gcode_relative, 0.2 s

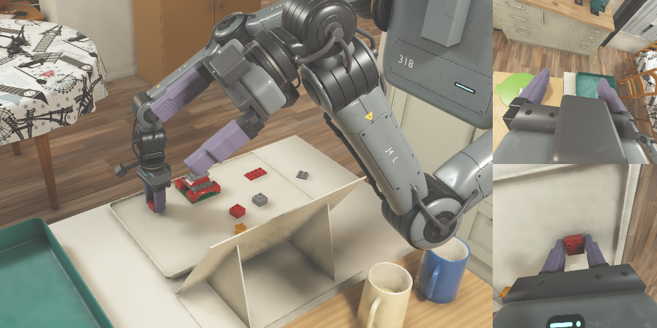R 402 -563 23, 0 0 -100, 4 -100 0, 39. L 659 52 639, 79 -20 -58, -12 -98 17, 94. Base. Camera 939 553 984, -50 -66 -56, -81 59 3

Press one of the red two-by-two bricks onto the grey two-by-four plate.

T1 G91 G1 X0.0 Y0.0 Z0.0 A0.0 B0.0 C0.0 S0.4
